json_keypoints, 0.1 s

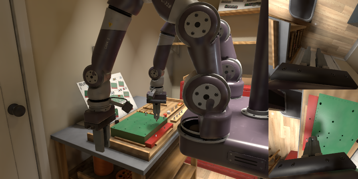R 365 -161 121, 0 -1 -100, 93 36 -1, 5. L 339 274 179, -1 0 -100, -11 99 0, 20. Base. Camera -47 684 494, 52 -82 -24, -84 -54 -3
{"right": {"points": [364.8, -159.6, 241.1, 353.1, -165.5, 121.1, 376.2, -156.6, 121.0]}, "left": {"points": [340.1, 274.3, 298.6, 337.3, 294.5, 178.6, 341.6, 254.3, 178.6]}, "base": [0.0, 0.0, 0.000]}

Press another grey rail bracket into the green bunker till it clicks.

{"right": {"points": [368.4, -103.0, 232.3, 359.3, -107.2, 112.3, 377.5, -98.9, 112.3]}, "left": {"points": [340.2, 274.3, 298.5, 337.3, 294.5, 178.5, 341.7, 254.3, 178.5]}, "base": [0.0, 0.1, 0.000]}
